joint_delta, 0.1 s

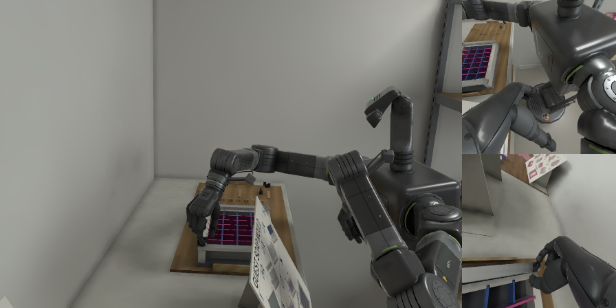R joints 97 36 -79 93 83 -65 13, 564 -74 94, 0 0 -100, 71 71 0, 19, tips 15 21 124, 16 67 125, 6 44 75, -10 40 66, -21 39 60. L joints 86 53 -39 129 144 -106 16, 193 200 201, -51 28 -81, 5 95 29, 96, tips 15 12 123, 21 -106 124, 4 -106 125, -13 -107 122, -28 -104 102. Torso joints 211. Base. Camera 730 1138 659, -18 -95 -25, -98 18 4

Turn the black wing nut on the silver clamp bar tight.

R495514506484511501469504t500500500i498509501m500500500r500500501l500500500 L500499500500499500500500 B500500500
